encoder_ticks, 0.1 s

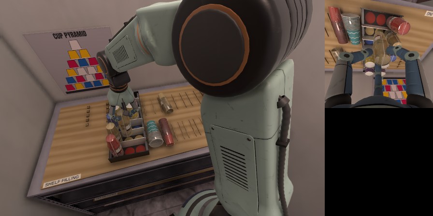R joints -18 16 103 1 51 -39, 459 159 260, 7 7 -99, 55 83 10, 39, tips 0 -25 145, 27 13 146, -26 12 146. Torso joints 307. Base. Camera 41 177 737, 59 -28 -75, -43 -90 0
1844,2225,3224,2060,2625,1604,39,0,-25,145,27,13,146,-26,12,146,307,0,0,2048

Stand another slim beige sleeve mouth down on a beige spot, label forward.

1843,2227,3235,2059,2605,1607,25,0,-25,146,21,12,145,-20,12,144,307,0,0,2048
